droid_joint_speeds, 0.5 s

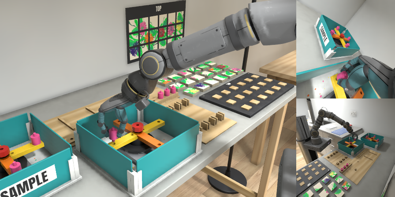R joints -42 28 -35 95 29 25 -16, 576 142 94, 1 2 -100, 99 16 2, 16, tips 12 24 104, 20 52 105, 6 52 105. Torso joints 525. Base. Camera 236 645 478, 39 -81 -43, -90 -43 0

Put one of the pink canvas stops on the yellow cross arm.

[-0.03, 0.09, -0.08, -0.07, 0.06, 0.09, -0.03, 1.00, 0.000, 0.000, 0.000, 0.000, 0.000, 0.000, 0.000, 0.000, 0.000, 0.000, 0.000, 0.000, 0.000]
